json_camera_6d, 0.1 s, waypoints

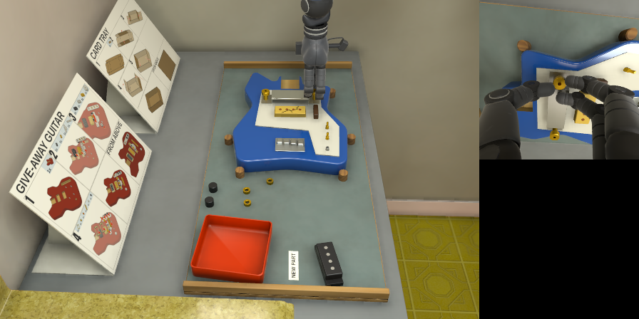R 203 -190 1435, 5 74 67, -5 67 -74, 8, tips 0 -19 159, 15 18 161, -15 6 158. Base. Camera 911, -5 -74 -67
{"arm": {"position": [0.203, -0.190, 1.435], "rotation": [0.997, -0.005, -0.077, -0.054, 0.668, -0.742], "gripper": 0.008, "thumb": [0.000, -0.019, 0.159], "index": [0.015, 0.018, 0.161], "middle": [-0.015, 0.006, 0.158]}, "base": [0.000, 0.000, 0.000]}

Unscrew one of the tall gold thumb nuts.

{"arm": {"position": [0.206, -0.186, 1.431], "rotation": [0.743, -0.474, 0.472, 0.667, 0.472, -0.576], "gripper": 0.000, "thumb": [0.000, -0.012, 0.156], "index": [0.015, 0.011, 0.158], "middle": [-0.015, 0.006, 0.159]}, "base": [0.000, 0.001, -0.001]}
